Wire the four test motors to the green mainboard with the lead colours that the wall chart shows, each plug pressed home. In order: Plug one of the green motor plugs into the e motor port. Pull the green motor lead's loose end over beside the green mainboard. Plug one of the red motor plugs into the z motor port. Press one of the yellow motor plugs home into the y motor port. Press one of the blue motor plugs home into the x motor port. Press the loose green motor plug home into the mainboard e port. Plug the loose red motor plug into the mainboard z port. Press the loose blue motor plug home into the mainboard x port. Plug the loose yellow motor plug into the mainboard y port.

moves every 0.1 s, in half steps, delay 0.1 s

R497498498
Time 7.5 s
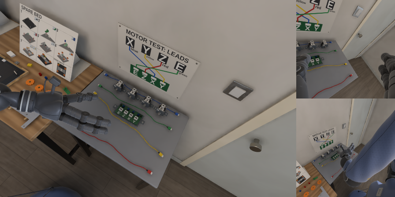C556 R476624315589543516536457417152t500408677i515590678m485590678e428493255

B498504499
B492513496
B483525493
B476536489
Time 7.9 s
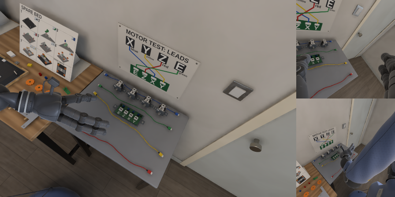C556 R472625313589544515535457417152t500408677i515590678m485590678e422493252

B471544487
B468549486
R502500501 B467550486
B470547486
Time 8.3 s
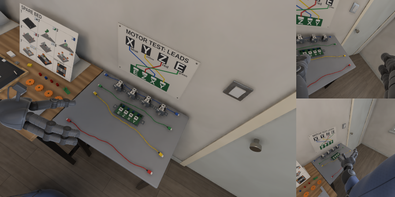C556 R452624304589543512532457415152t500408677i515590678m485590678e401493246

B474540488
B480530491
B488518495
hold
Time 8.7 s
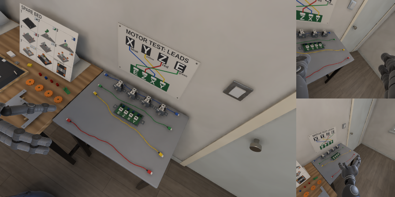C556 R439624299590543509529457414152t500408677i515590678m485590678e387494243

hold
hold
hold
hold
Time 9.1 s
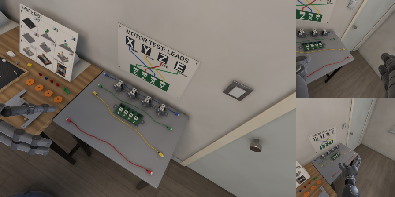C556 R440624299590544509529457414152t500408677i515590678m485590678e387493242

hold
hold
hold
hold
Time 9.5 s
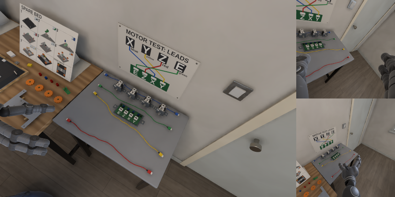C556 R440624299590543509529457414152t500408677i515590678m485590678e387493242

R497494498
R494486499e501492503
R496480500e501482505
R497472498e503476507
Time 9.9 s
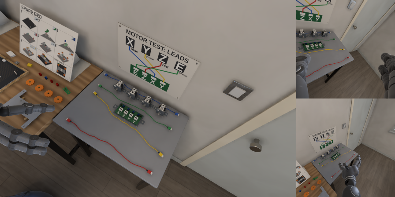C556 R440622299590543509529457414152t500408677i515590678m485590678e387491242

R498468499e504470505
R498460499e502464504
R497452498e502458501
R496446500e503454495
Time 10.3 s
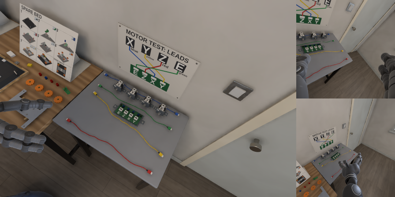C556 R440615299590543509529457414152t500408677i515590678m485590678e387486242

R496446500e503456495
R497450498e504458498
R497454498e503458502
R498456499e501460505
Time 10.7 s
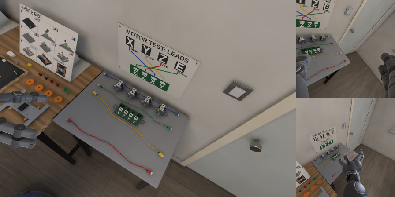C556 R440605299590544509529457414152t500408677i515590678m485590678e387476240

R497456501e501460505
R496454500e502460504
R497456498e502460504
R497456498e502460504
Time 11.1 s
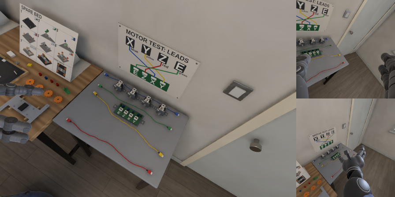C556 R440595299590543509529457414152t500408677i515590678m485590678e387465240

R497456498e502460504
R496456500e501460505
R496454500e502458504
R496454500e502458504
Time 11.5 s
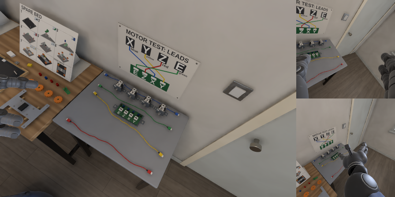C556 R440587299590543509529457414152t500408677i515590678m485590678e387458240

R497458498e503460507
R497456498e502460504
R497454498e503460502
R497456498e502460504
